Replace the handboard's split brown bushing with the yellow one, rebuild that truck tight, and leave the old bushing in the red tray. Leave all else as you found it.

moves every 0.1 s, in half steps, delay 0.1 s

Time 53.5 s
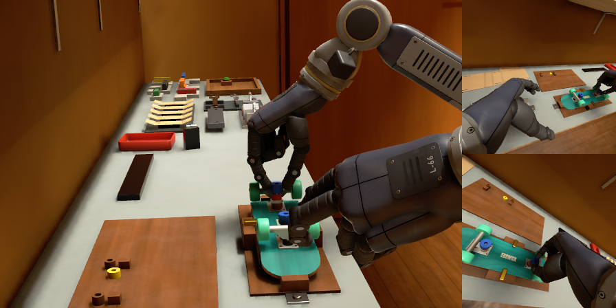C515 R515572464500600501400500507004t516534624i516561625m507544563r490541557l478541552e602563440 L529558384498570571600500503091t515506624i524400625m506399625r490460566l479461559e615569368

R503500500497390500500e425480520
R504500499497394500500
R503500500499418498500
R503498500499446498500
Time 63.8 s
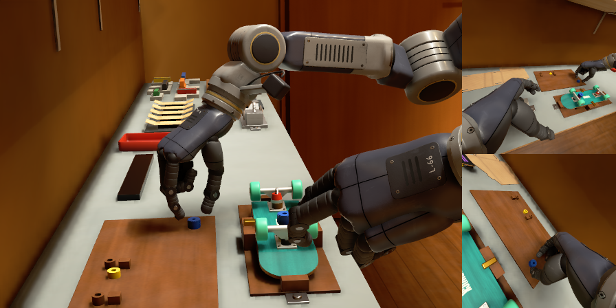C515 R486579463500600500411500455013t515527624i515567626m506544574r490541565l479539559e578540508 L529558384498570571600500503091t515506624i524400625m506399625r490460566l479461559e615569368

R513438500500504500500t500502500i500497500e493476517
R530458501500512503500t500504499i500495499e513498515
R548478501498520504500t501508498i501492498m500500497r500500498l500500498
R564490503498526504500t500501500i500498500m500499500r499500500l501500500
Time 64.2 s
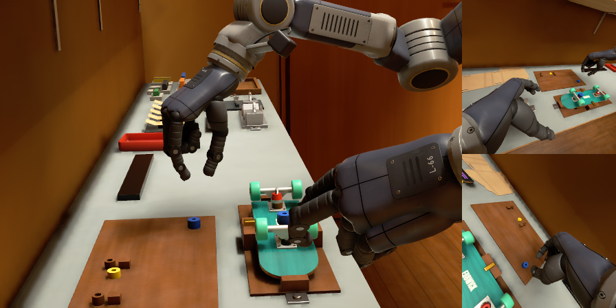C515 R489566463499600500409499459009t515530624i515563625m506544574r490540566l479539559e578537511 L529558384498570571600500503091t515506624i524400625m506399625r490460566l479461559e615569368

R574496502498530504500t500498501i500503501m500500501r500500501l500500501
R575498501498532507500l500500501
R572498501500530506500e559540491
R561500500500524503500e545530490
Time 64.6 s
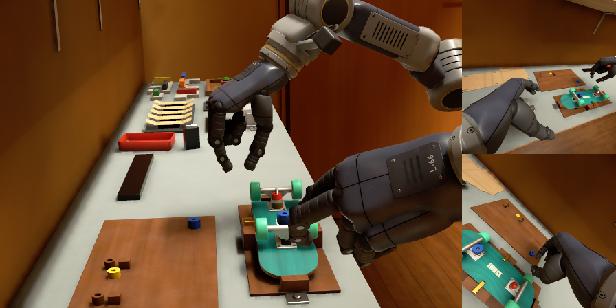C515 R504565464494600499402494480007t515531624i516563625m506544574r490540566l479539560e591546511 L529558384498570571600500503091t515506624i524400625m506399625r490460566l479461559e615569368

R547500499500518503500i499501500e533524490
R530504501501512502500
R516506500500508500500
R507504499
